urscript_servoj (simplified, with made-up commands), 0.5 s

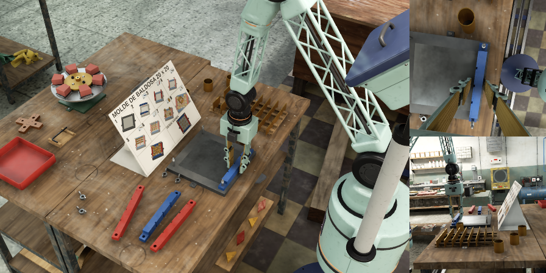R joints -1 33 140 1 7 89, 527 6 52, 0 0 -100, -100 -1 0, 43. Torso joints 166. Base. Camera -54 1171 1403, 39 -62 -68, -85 -53 0
servoj([-0.0114, 0.5835, 2.4358, 0.0164, 0.1225, 1.5550])
rq_move(193)
set_torso([0.166])
set_base([0.000, 0.000, 0.0000])

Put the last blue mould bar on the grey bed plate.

servoj([-0.0272, 0.5406, 2.4263, 0.0088, 0.1747, 1.5785])
set_base([0.000, 0.000, 0.0001])
